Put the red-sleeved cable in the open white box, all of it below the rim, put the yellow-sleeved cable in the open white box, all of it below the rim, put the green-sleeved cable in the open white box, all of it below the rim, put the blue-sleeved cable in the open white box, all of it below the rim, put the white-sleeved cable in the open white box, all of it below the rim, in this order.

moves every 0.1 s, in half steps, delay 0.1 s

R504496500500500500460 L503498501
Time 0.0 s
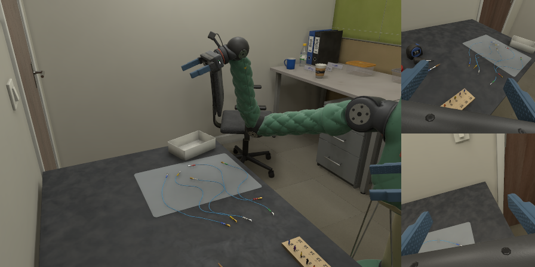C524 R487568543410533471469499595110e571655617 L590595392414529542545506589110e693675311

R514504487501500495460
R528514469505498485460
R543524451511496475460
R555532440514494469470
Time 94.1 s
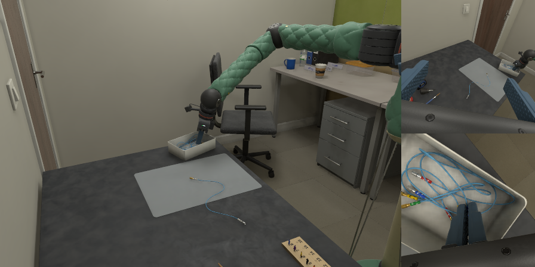C524 R496656571473596506508496600004e596550645 L590532392414529542545506589110e693613311

hold
hold
hold
hold
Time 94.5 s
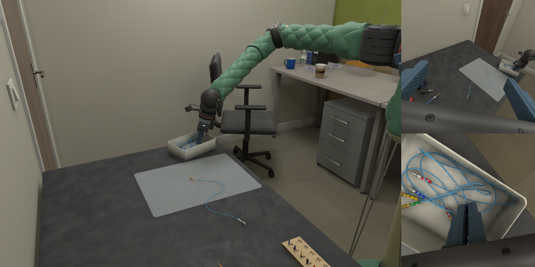C524 R496656571473596506508496600004e596550645 L590532392414529542545506589110e693613311

hold
hold
hold
hold
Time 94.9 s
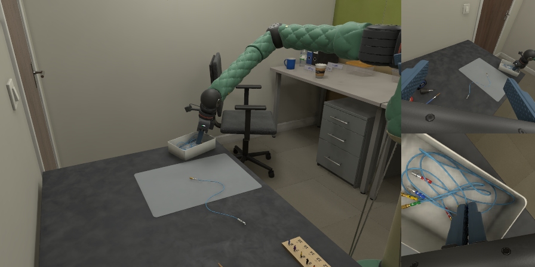C524 R496656571473596506508496600004e596550645 L590532392414529542545506589110e693613311

hold
R502496499500500500513
hold
hold
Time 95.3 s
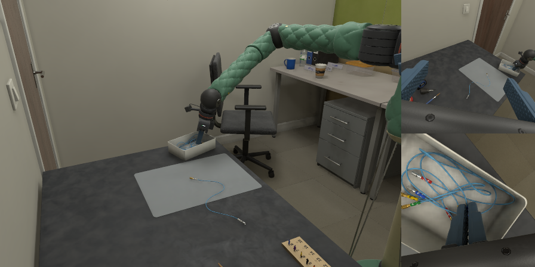C524 R496656571473596506508496600014e596550645 L590532392414529542545506589110e693613311

hold
hold
hold
hold
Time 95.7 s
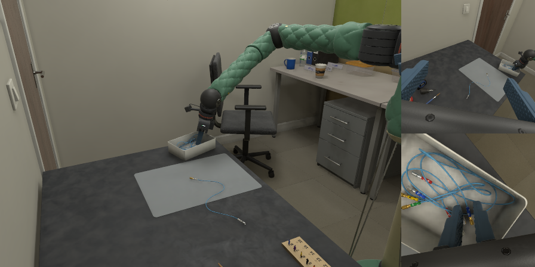C524 R496656571473596506508496600017e596550645 L590532392414529542545506589110e693613311

R504472500
R506444499500502500500
R508418498500504500500e519504509
R509406492500504500517e519506509
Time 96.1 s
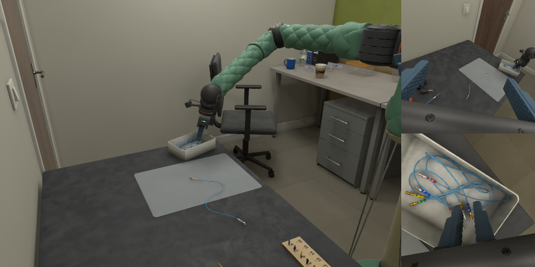C524 R497647571473596506510496599017e600550647 L590532392414529542545506589110e693613311

R516414468498504501500e503504501
R524434438498504501500e477500488
R527464412500504500500e452496477
R530488397500504500500e434494467
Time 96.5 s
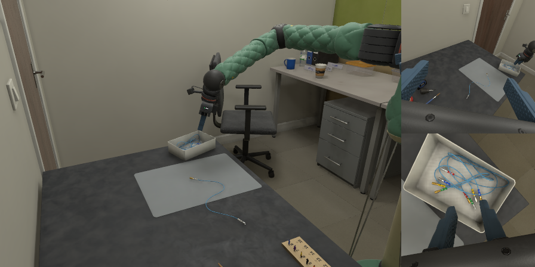C524 R501633559473596506512497599034e598551646 L590532392414529542545506589110e693613311

R531502394500506500500
R532504393
R533504395500504500500
R533504395498504501500
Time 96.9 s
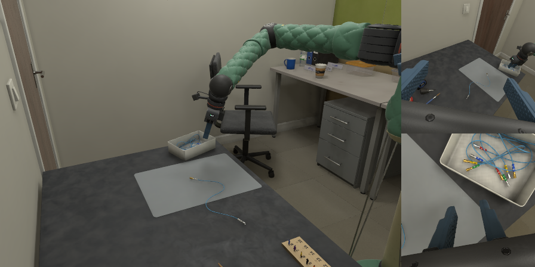C524 R506635537473596507516497599034e584548638 L590532392414529542545506589110e693612311

R534504392498506501500
R532504393
R533504390499504498500
R532504393497504499500
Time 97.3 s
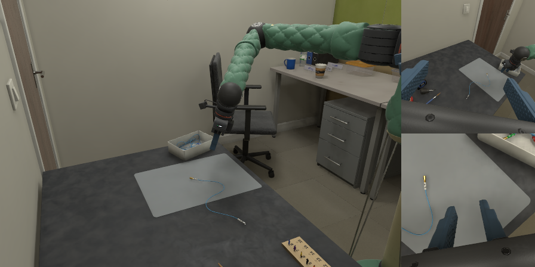C524 R513636514473596508519498598034e566547625 L590532392414529541545506589110e693612311

R533504395498506501500e411490411
R533504395e413488403
R532502393500504500500e416492396
R532504396499504498500e422498395
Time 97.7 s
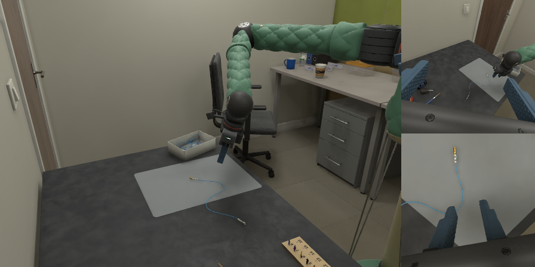C524 R519638492473596508523498597034e550545607 L590532392414529542545506589110e693612311

R532504393498506501500e425496391
R531504394498506501500
R533504395
R533506395500504500500e443506383
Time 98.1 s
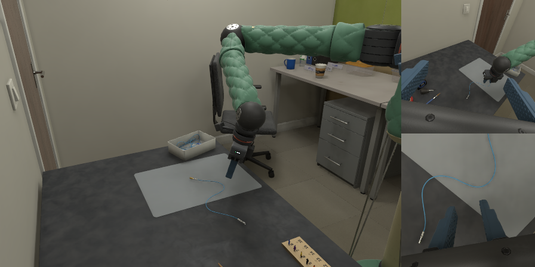C524 R525640470473596508526499596034e536545585 L590532392414529542545506589110e693612311

R533510395498504501500e449508377
R533516397498504501500e456512382
R531524403497504499500e465520384
R526528413500504500500
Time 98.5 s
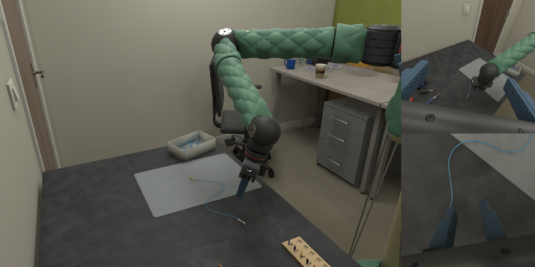C524 R531644448474596509529500596034e527547561 L590532392414529542545506589110e693612311

R520526435500504500500
R515520459
R508510482
hold
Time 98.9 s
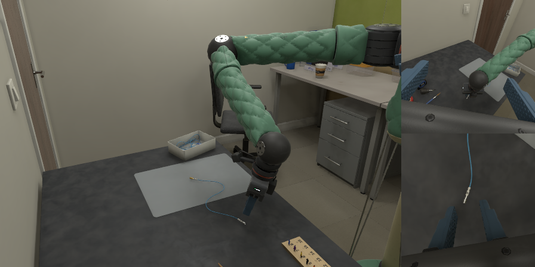C524 R534648438474596509531499595034e524550549 L590532392414529542545506589110e693612311

R503498501498500501500
hold
hold
hold
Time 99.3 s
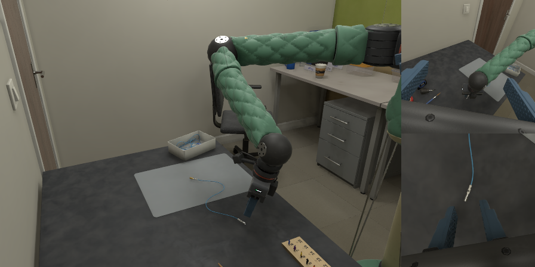C524 R534649438474596509531500595034e524551549 L590532392414529541545506589110e693612311

hold
hold
R500498504
hold
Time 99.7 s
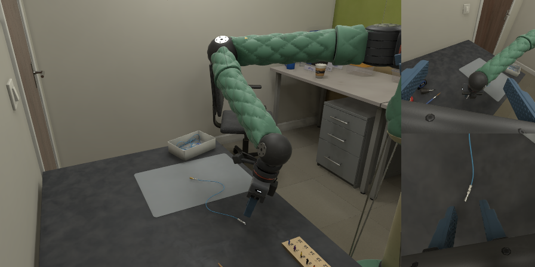C524 R534649438474596509531500595034e524551549 L590532392414529542545506589110e693612311

hold
hold
R491508505500500500496
R480520509500502500500
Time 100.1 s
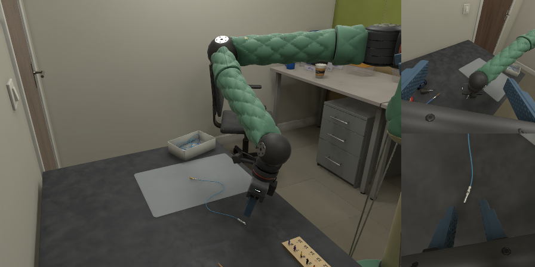C524 R533649439474596509531500595034e524551550 L590532392414529542545506589110e693612311

R475528512
R476528510500502500500e500512496
R483528507e498510489
R493526504
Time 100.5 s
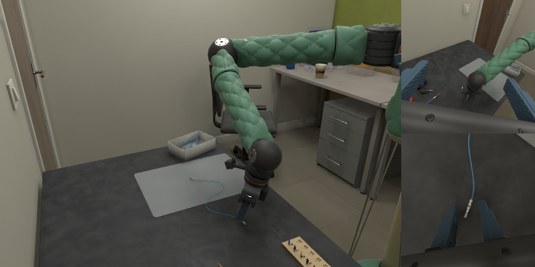C524 R528656441474596509533500594030e525553551 L590532392414529542545506589110e693612311

R499520503
R501516502
hold
hold
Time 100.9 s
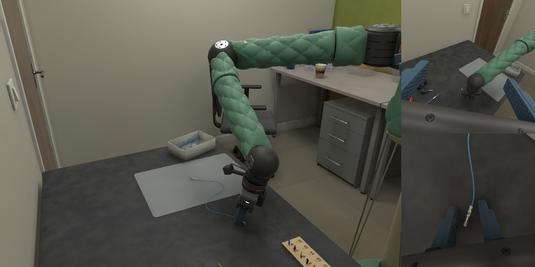C524 R527660441474596509533500595030e525555551 L590532392414529542545506589110e692612311

R502500499500500500497
hold
R503500501500500500497
hold
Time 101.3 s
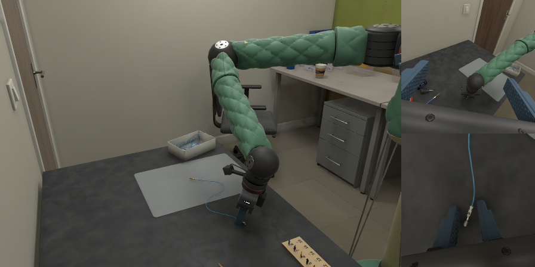C524 R527660441474596509533500595025e525555550 L590532392414529542545506589110e693612311

R503500501500500500497
hold
R503500501500500500497
hold
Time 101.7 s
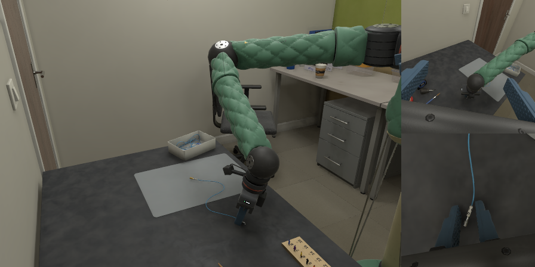C524 R527660441474596509533500595020e525555550 L590532392414529542545506589110e693612311

R503500501500500500497
hold
R503500501500500500497
hold
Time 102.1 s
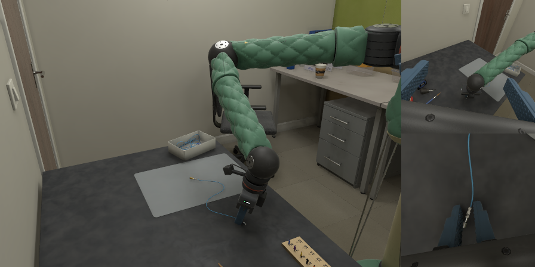C524 R527660441474596509533500595015e525555550 L590532392414529542545506589110e693612311

R503500501500500500497
hold
R503500501500500500497
hold
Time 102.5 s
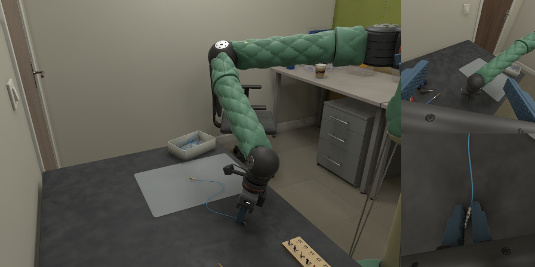C524 R527660441474596509533500595008e525555550 L590532392414529542545506589110e693612311

R503500501500500500497
hold
hold
hold
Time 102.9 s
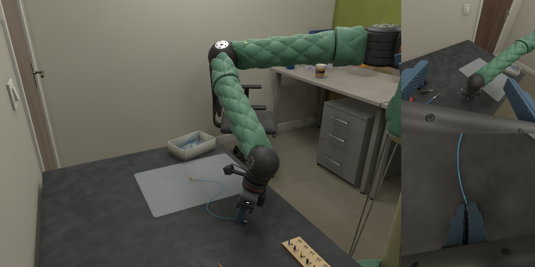C524 R527660441474596509533500595004e525555550 L590532392414529542545506589110e693612311

R503484501
R501468502500498500507
R499446505
R495434512501496502500e501468513
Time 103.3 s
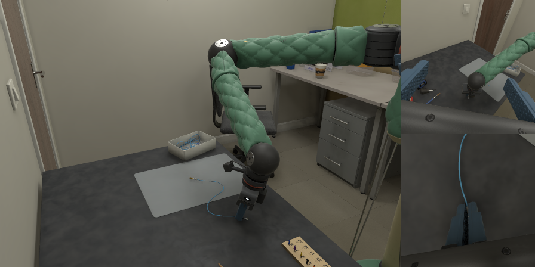C524 R527654442474596509532500595004e525553553 L590532392414529542545506589110e692612311

R489424520501496502500e503458521
R483414531503494501500
R476408542503494501500
R471406549503494501500
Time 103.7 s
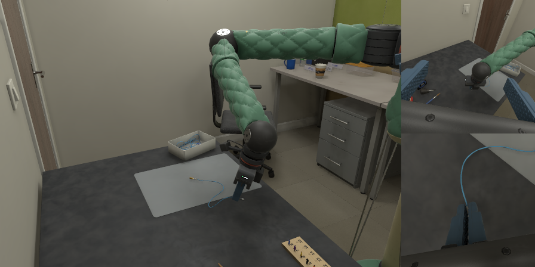C524 R524637448472596509528499596004e527544562 L590532392414529542545506589110e693612311

R469408553504492502500
R465404555502492503500e523460563
R468408556502492503500
R467408559504492502500
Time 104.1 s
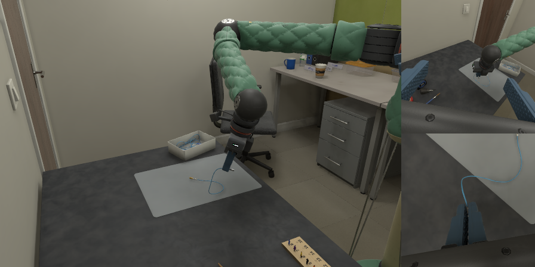C524 R516618459470595508522499597004e533536578 L590532392414529542545506589110e693612311

R467412559504492502500
R465412560503492501500
R465410562503492501500e534480561
R467410566504492502500e534482559
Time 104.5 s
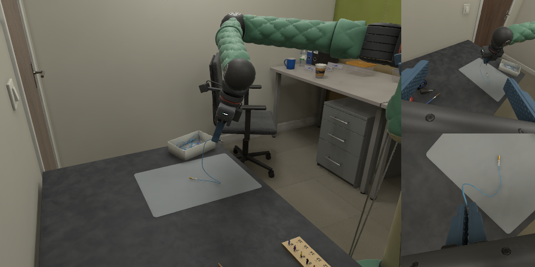C524 R509600472469595508516497599004e541532592 L590532392414529542545506589110e693612311

R468410565502492503500e533488548
R470412564504492502500
R470412564
R473412565501496502500
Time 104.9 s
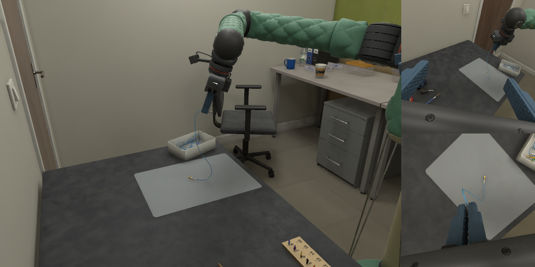C524 R502582486467594508511496599004e549530605 L590532392414529542545506589110e693612311

R474412566501496502500
R478412569
R484416565501498502500
R490418562
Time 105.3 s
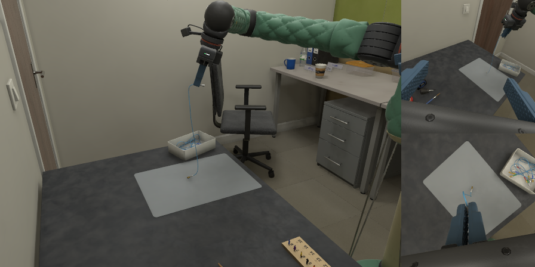C524 R497564500466594507508496600004e557531614 L590532392414529542545506589110e693612311

R494424557e518496519
R498428552e516494516
R501440553e516500516
R502450555e517508518
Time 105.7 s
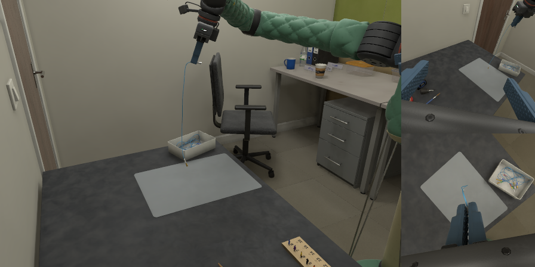C524 R495550512466594507508496600004e562532620 L590532392414529542545506589110e693612311

R502458566e524514525
R501464581e533518532
R501474592
R501478597
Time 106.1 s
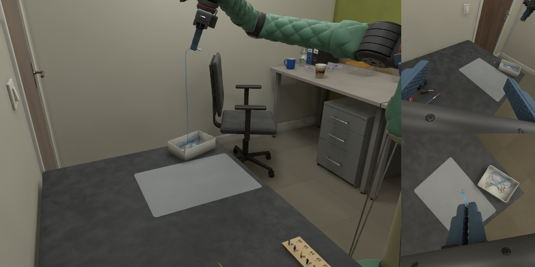C524 R495543528466594507508496600004e570537628 L590532392414529542545506589110e693612311

R503486596
R503490589
R502496575
R502498563
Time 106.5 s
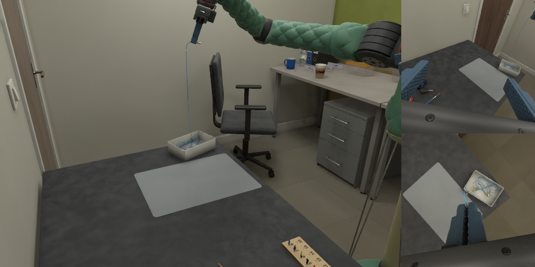C524 R495542547466594507508496600004e580544636 L590532392414529542545506589110e693612311

R503500554
R504500546
R504500539
R505502532
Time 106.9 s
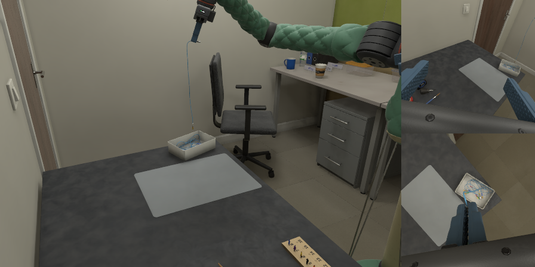C524 R495543557466594507508496600004e586548639 L590532392414529542545506589110e693612311

R505500520
hold
hold
hold
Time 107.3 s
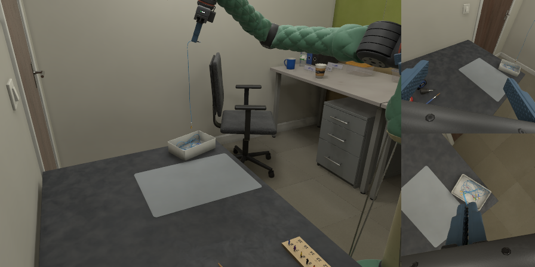C524 R495543560466594507508495600004e587549640 L590532392414529542545506589110e693612311

hold
hold
R505496497
R507494496
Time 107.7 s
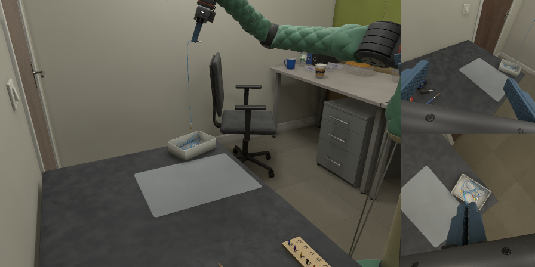C524 R495543560466594507508495600004e587549640 L590532392414529542545506589110e693612311

hold
hold
hold
hold
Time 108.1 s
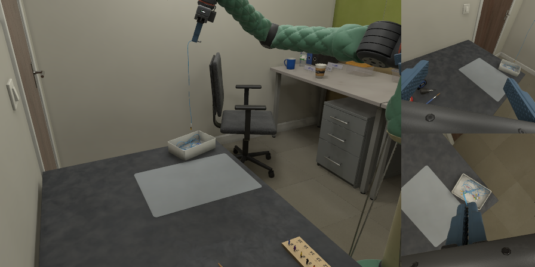C524 R495543559466594507508495600004e587549640 L590532392414529542545506589110e693612311

hold
hold
hold
hold
